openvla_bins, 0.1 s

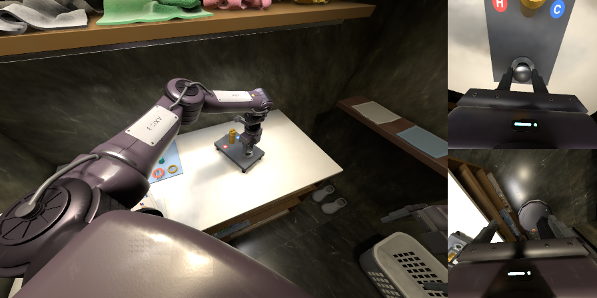R 408 220 328, 0 64 77, 3 77 -64, 110. L 124 -1 763, 0 64 77, 74 -52 43, 39. Base. Camera 688, 0 -64 -77

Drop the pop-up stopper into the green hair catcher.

128 128 128 128 128 128 255 128 129 129 128 128 128 0 128 128 128
